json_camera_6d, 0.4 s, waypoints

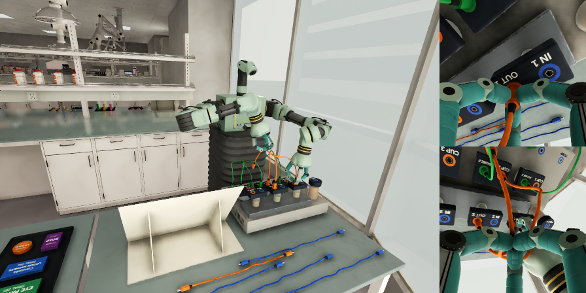R 222 14 1005, 38 84 38, 90 -43 4, 0, tips 0 -8 133, 7 4 133, -5 5 132. L 355 170 1017, -17 94 29, 94 7 33, 8, tips 0 13 132, 10 -5 131, -11 -6 132. Base. Camera 658, 4 -94 -33
{"right": {"position": [0.222, 0.014, 1.005], "rotation": [-0.199, -0.327, 0.924, 0.904, -0.426, 0.044], "gripper": 0.000, "thumb": [0.000, -0.008, 0.133], "index": [0.007, 0.004, 0.133], "middle": [-0.005, 0.005, 0.132]}, "left": {"position": [0.355, 0.170, 1.017], "rotation": [-0.289, -0.326, 0.900, 0.943, 0.066, 0.327], "gripper": 0.008, "thumb": [0.000, 0.013, 0.132], "index": [0.010, -0.005, 0.131], "middle": [-0.011, -0.006, 0.132]}, "base": [0.000, 0.000, 0.000]}

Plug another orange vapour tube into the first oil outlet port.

{"right": {"position": [0.222, 0.014, 1.005], "rotation": [-0.199, -0.327, 0.924, 0.904, -0.426, 0.044], "gripper": 0.012, "thumb": [0.000, 0.009, 0.118], "index": [-0.015, -0.009, 0.110], "middle": [0.014, -0.008, 0.110]}, "left": {"position": [0.356, 0.163, 1.015], "rotation": [-0.289, -0.328, 0.899, 0.943, 0.067, 0.327], "gripper": 0.020, "thumb": [0.000, 0.018, 0.132], "index": [0.016, -0.009, 0.132], "middle": [-0.017, -0.010, 0.132]}, "base": [0.000, 0.000, 0.000]}
